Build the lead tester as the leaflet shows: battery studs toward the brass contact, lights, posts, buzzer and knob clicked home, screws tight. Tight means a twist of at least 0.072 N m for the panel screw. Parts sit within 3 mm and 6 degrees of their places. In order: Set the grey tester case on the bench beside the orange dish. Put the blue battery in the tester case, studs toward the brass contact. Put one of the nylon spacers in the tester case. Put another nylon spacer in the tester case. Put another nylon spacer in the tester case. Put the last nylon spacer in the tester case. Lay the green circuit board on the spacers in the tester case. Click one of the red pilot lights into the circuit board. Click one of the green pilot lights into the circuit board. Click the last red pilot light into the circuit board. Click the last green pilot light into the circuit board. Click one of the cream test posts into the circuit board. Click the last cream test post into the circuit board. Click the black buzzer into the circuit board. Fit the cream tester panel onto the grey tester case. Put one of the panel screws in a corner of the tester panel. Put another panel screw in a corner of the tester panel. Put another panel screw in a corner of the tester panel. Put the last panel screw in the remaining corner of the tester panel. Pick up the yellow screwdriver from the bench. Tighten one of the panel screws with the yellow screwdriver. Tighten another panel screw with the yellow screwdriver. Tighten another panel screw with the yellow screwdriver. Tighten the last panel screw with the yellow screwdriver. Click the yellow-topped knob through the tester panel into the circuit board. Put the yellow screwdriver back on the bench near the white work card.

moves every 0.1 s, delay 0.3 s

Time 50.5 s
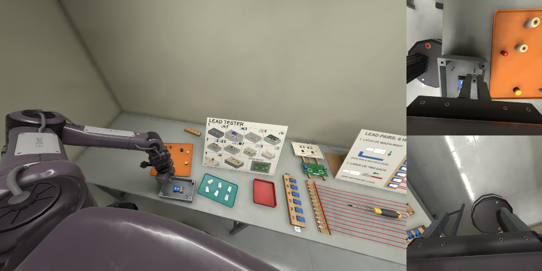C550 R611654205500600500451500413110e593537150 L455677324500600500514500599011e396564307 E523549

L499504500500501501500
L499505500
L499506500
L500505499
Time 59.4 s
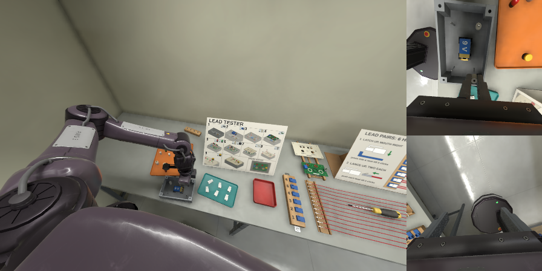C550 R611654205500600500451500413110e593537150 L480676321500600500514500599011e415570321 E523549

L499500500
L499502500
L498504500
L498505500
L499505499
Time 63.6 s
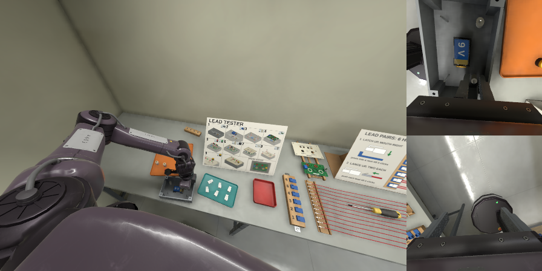C550 R611654205500600500451500413110e593537150 L480688321500600500514500599019e418575321 E523549

L490470513
L480476526
L473487536
L470496542
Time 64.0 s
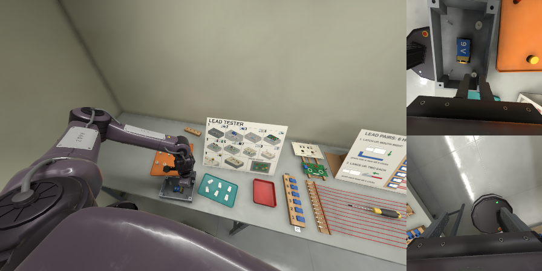C550 R611654205500600500451500413110e593537150 L479677322500600500514500599019e413570320 E523549

L469500544e491490496
L469500544
L468499543
L469499542
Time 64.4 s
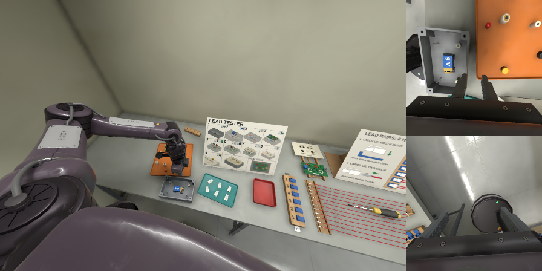C550 R611654205500600500451500413110e593537150 L469672336500600500514500599029e408566317 E523549

L469499542
L471501539
L477507531
L484512521
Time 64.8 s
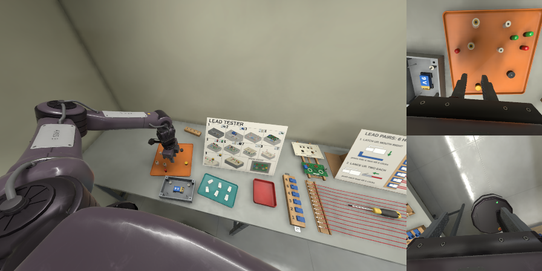C550 R611654205500600500451500413110e593537150 L455672356500600500514500599029e406564316 E523549

L492513510
L497511503
hold
L499501499
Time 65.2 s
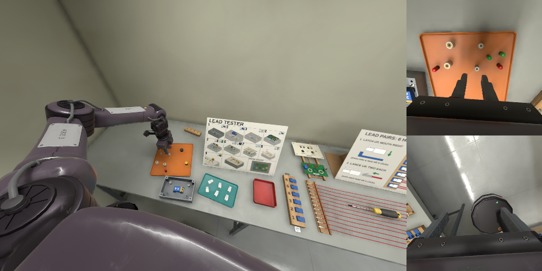C550 R611654205500600500451500413110e593537150 L445675370500600499514501599029e410565318 E523549

hold
hold
hold
hold
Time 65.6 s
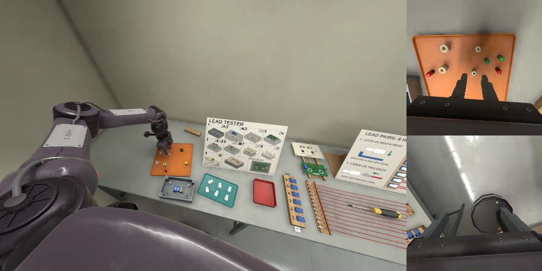C550 R611654204500600500451500413110e593537150 L444678371500600500514500599029e411567319 E523549

L501499498
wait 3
L500503499
L500508500500501500500
L500515500
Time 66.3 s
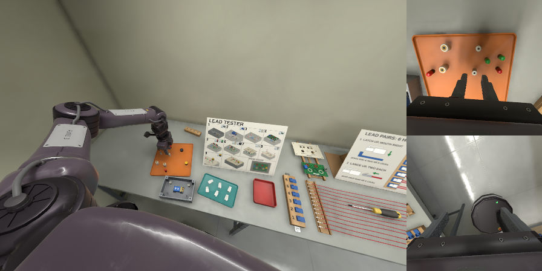C550 R611654205500600500451500413110e593537150 L445678371500600500514500599029e411567319 E523549

L500519499
L500517499
L500511499501500500500e507503503
L499505499
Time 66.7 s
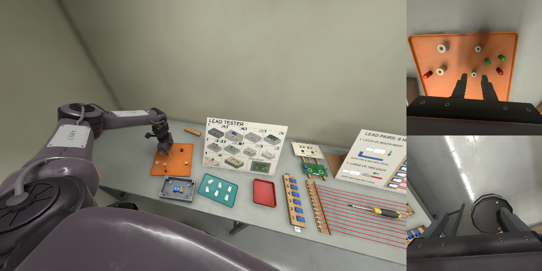C550 R611654205500600500451500413110e593537150 L445682371500600500515500599029e413569320 E523549

hold
hold
L500499499500500500477
hold
